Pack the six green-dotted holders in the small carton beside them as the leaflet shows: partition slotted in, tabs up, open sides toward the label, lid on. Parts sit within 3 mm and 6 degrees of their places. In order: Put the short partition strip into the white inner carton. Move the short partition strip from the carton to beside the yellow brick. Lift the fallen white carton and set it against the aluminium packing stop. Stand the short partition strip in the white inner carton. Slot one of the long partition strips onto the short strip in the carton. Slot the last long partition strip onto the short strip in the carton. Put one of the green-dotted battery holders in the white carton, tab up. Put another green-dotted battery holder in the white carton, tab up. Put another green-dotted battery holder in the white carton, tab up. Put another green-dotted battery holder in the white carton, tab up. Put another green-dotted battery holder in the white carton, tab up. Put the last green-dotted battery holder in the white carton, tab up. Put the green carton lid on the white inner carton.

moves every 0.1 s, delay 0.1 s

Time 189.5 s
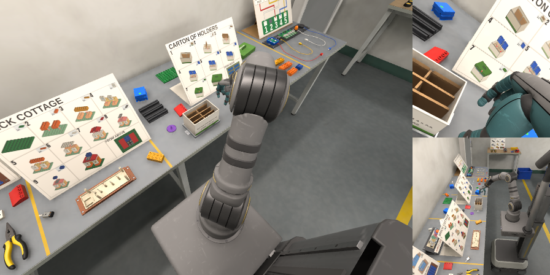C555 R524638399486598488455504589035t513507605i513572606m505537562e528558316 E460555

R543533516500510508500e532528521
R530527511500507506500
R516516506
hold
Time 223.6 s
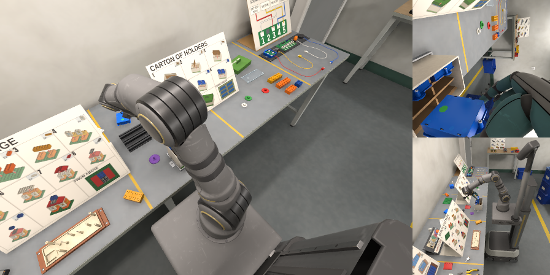C555 R474627344541578453576500565038t513504604i513572605m505537560e488554301 E460555

R502516503498499503500i500495500
R501516502498499503500
R501514501498500502500m500500499
R501512500
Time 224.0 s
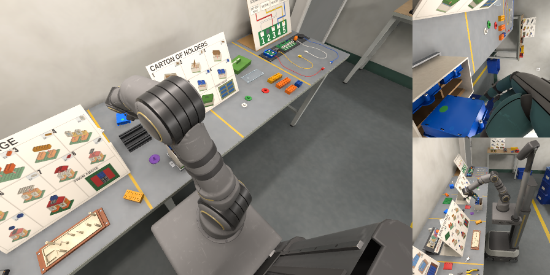C555 R475633346539578451575504566037t513505604i512572605m505537558e487555303 E460555

R500510500
R500508500
R500506500
R500505500501500499500
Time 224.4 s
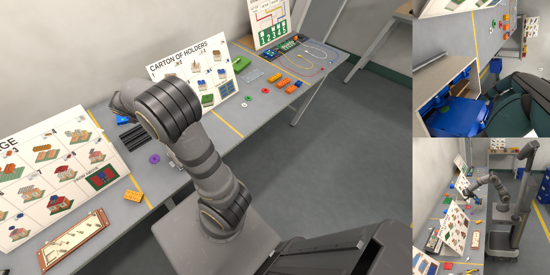C555 R475637345539577450576505565037t513505604i512572605m505537558e486556304 E460555

R499504499503500498500
hold
hold
hold
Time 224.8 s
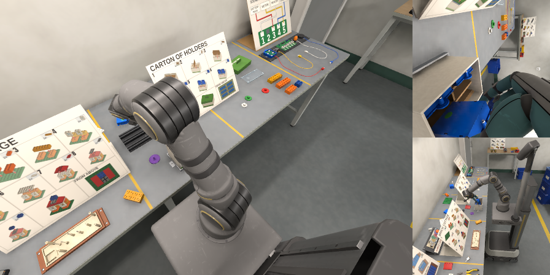C555 R475638345540578452576502565037t512505604i512572605m505537558e485556304 E460555

R500491500
R500481500
R500473501
R501473501
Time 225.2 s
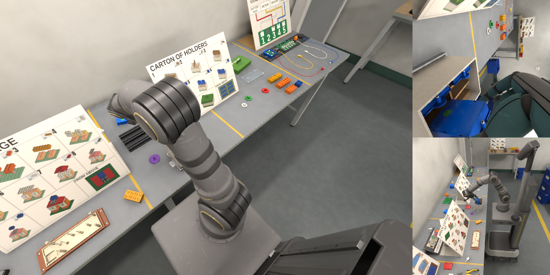C555 R475636345540578452576502565037t513505604i512572605m505537558e486555303 E460555

R501482501
R501491500
hold
hold
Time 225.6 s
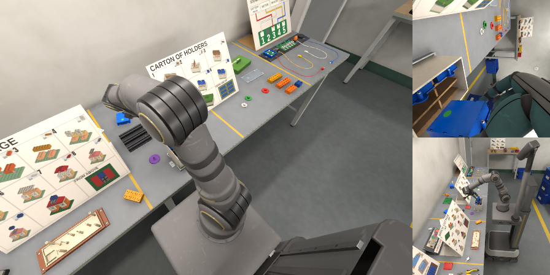C555 R475628345540578452576502565037t513505604i512572605m505537558e488553301 E460555

hold
R499501502502500502500
R499503503504500505500
R499504504505500507500
R500505504505500507500
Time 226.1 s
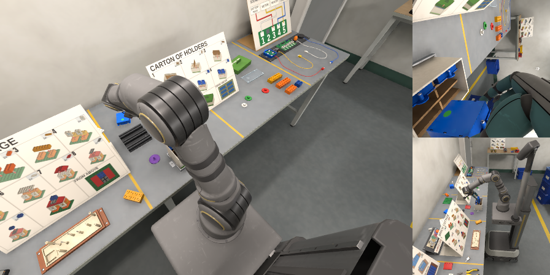C555 R475629345538580454575502566037t513505604i512572605m505537558e489553300 E460555

R500508503503500506500
R500513502500500505500
R500515501
R500515500498500502500
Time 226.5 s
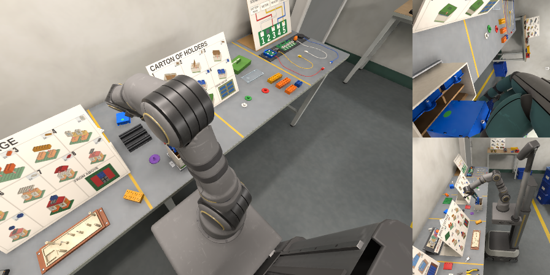C555 R474632346532584457575505566037t513505604i512572605m505537558e491552300 E460555

R500512500
R500510500
R500508500
R500507500
